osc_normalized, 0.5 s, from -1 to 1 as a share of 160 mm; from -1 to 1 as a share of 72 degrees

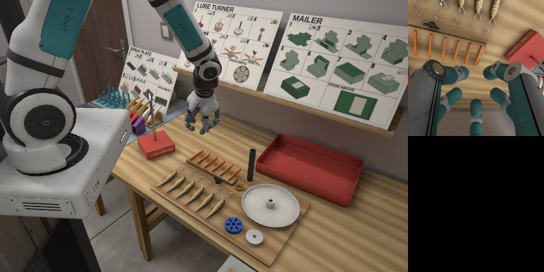R 346 380 1048, -12 27 -96, -29 91 29, 44, tips 0 -30 146, 28 -9 147, 17 24 147, -18 24 147, -28 -9 147. Base. Camera 420 -452 1561, -6 83 -56, 100 7 -1

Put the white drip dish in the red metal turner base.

[0.643, -0.450, -0.373, 0.076, 0.026, 0.074, 0.45, 0.000, 0.000, 0.000, 0.000, 0.000, 0.000, 0.000, 0.000, 0.000, 0.000, 0.000, 0.000, 0.000, 0.000, 0.000, 0.000, 0.000, 0.000]
